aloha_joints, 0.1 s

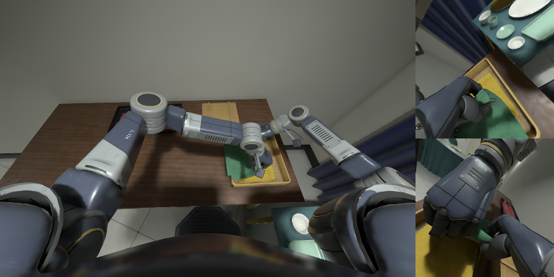R joints 64 62 -93 78 113 -75 -85, 433 -198 94, -5 22 -98, -4 98 22, 1, tips 16 42 123, 21 57 124, 4 58 124, -12 54 122, -27 56 109. L joints -13 77 -101 78 76 -51 7, 326 -203 93, 0 20 -98, -4 98 20, 1, tips 16 -42 122, 21 -58 124, 4 -58 124, -12 -55 122, -28 -57 109. Torso joints 645. Base. Head 0 57. Camera 104 -2 672, 54 0 -84, 0 -100 0
[-0.231, 1.353, -1.761, 1.357, 1.325, -0.896, 0.128, 0.01, 0.016, -0.042, 0.122, 0.021, -0.058, 0.124, 0.004, -0.058, 0.124, -0.012, -0.055, 0.122, -0.028, -0.057, 0.109, 1.110, 1.084, -1.625, 1.365, 1.977, -1.310, -1.487, 0.01, 0.016, 0.042, 0.123, 0.021, 0.057, 0.124, 0.004, 0.058, 0.124, -0.012, 0.054, 0.122, -0.027, 0.056, 0.109, 0.645, 0.000, 0.000, 0.000, 0.002, 0.999]

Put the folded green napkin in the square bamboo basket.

[-0.324, 1.350, -1.745, 1.245, 1.363, -0.944, 0.096, 0.00, 0.016, -0.048, 0.120, 0.021, -0.054, 0.123, 0.004, -0.057, 0.124, -0.012, -0.055, 0.122, -0.028, -0.058, 0.109, 1.132, 1.053, -1.607, 1.296, 2.005, -1.363, -1.574, 0.00, 0.017, 0.048, 0.121, 0.021, 0.053, 0.123, 0.004, 0.057, 0.124, -0.012, 0.055, 0.122, -0.027, 0.057, 0.109, 0.645, 0.000, 0.000, 0.000, 0.002, 0.998]
